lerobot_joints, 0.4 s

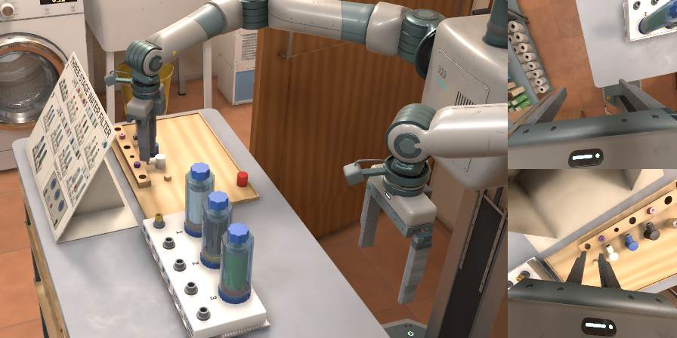R joints 88 47 -97 76 -89 82 -116, 699 -395 92, 0 0 -100, -57 -82 0, 30. L joints -24 130 28 122 -59 70 -136, 468 352 307, 0 0 -100, 0 -100 0, 128. Torso joints 759. Base. Camera 1021 1113 1110, -31 -76 -57, -94 34 6
{"right_j1.pos": 88.4, "right_j2.pos": 46.6, "right_j3.pos": -97.0, "right_j4.pos": 75.5, "right_j5.pos": -88.9, "right_j6.pos": 81.8, "right_j7.pos": -116.3, "right_grip.pos": 23, "left_j1.pos": -23.7, "left_j2.pos": 130.1, "left_j3.pos": 27.6, "left_j4.pos": 121.8, "left_j5.pos": -59.1, "left_j6.pos": 70.1, "left_j7.pos": -135.7, "left_grip.pos": 100, "t1.pos": 758.6, "forward.pos": 0.0, "left.pos": 0.0, "turn_left.pos": 0.0}

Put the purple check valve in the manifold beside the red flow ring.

{"right_j1.pos": 85.6, "right_j2.pos": 45.6, "right_j3.pos": -96.5, "right_j4.pos": 66.5, "right_j5.pos": -89.3, "right_j6.pos": 79.8, "right_j7.pos": -149.8, "right_grip.pos": 23, "left_j1.pos": -23.7, "left_j2.pos": 130.0, "left_j3.pos": 27.5, "left_j4.pos": 121.8, "left_j5.pos": -59.1, "left_j6.pos": 70.1, "left_j7.pos": -135.7, "left_grip.pos": 100, "t1.pos": 758.7, "forward.pos": 0.0, "left.pos": -0.1, "turn_left.pos": 0.0}
